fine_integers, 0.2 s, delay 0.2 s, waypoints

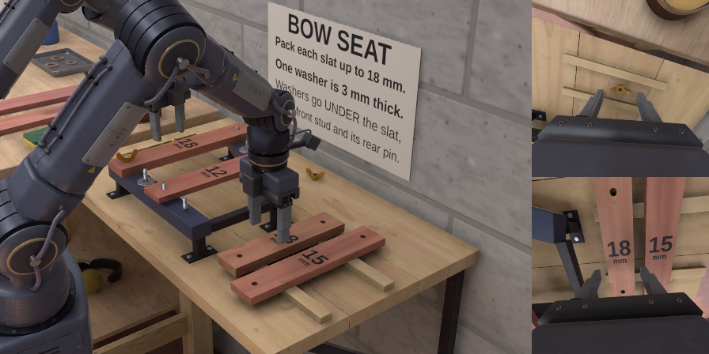R 485 -201 68, 0 0 -100, 5 -100 0, 71. L 559 326 47, 0 0 -100, 97 24 0, 61. Base. Camera -152 -1135 735, 50 74 -45, 83 -56 -1
48456,-20050,6779,31398,738,19,7080,55884,32566,4723,-19334,-24761,67,6074,0,0,0

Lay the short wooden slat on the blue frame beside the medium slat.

48601,-20069,4497,31381,714,75,7080,55882,32621,4676,-19452,-24675,61,6074,14,-32,-4
